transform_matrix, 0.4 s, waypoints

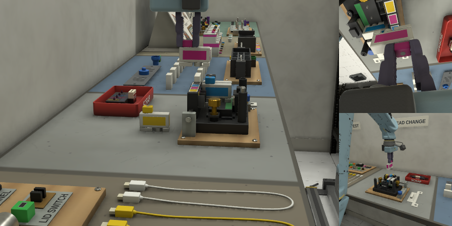R 492 38 1022, 1 0 -100, 100 0 1, 18. Base. Camera 406 961 1141, 13 -95 -27, -99 -14 -1
matrix: 0.000 1.000 0.006 0.492 1.000 0.000 0.001 0.038 0.001 0.006 -1.000 1.022; gripper: 0.018
base: 0.000 0.000 0.000

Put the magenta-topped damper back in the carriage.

matrix: 0.004 1.000 0.000 0.451 1.000 -0.004 0.000 0.037 0.000 0.000 -1.000 1.003; gripper: 0.000
